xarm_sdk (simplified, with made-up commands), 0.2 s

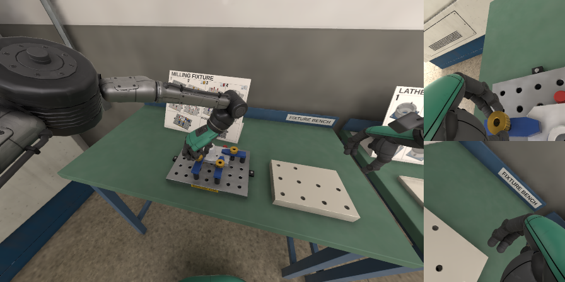R 380 -418 176, -1 0 -100, 99 -17 -1, 50, tips 15 15 124, 24 79 125, 6 79 125, -10 40 66, -22 39 60. L 478 33 102, 1 0 -100, 17 -98 0, 24, tips 15 -29 124, 23 -67 125, 6 -68 125, -10 -42 56, -22 -42 51. Base. Head -2 35. Camera 131 -3 471, 75 -2 -66, -3 -100 0
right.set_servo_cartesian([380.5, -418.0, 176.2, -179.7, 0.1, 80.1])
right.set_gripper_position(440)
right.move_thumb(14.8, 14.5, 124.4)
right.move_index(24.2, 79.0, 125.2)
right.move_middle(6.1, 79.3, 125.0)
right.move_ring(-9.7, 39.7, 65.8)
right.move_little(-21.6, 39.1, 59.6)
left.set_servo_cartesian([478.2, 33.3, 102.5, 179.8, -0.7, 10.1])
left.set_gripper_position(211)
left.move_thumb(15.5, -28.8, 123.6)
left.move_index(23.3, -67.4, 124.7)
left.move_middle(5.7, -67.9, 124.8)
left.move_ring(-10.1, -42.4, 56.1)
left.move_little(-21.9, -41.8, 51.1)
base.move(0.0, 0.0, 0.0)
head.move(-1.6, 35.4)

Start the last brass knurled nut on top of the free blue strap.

right.set_servo_cartesian([380.3, -417.5, 176.6, -179.7, 0.1, 80.1])
right.move_thumb(15.2, 13.8, 124.7)
right.move_index(24.7, 79.8, 124.8)
right.move_ring(-9.7, 40.1, 65.0)
right.move_little(-21.4, 39.1, 59.7)
left.set_servo_cartesian([479.5, 33.5, 95.1, 179.6, -1.1, 9.9])
left.set_gripper_position(82)
left.move_thumb(17.7, -53.5, 114.4)
left.move_index(21.7, -54.7, 120.8)
left.move_middle(5.4, -55.0, 119.7)
left.move_ring(-10.6, -41.9, 56.6)
left.move_little(-21.3, -40.9, 51.7)
base.move(0.1, 0.0, 0.0)
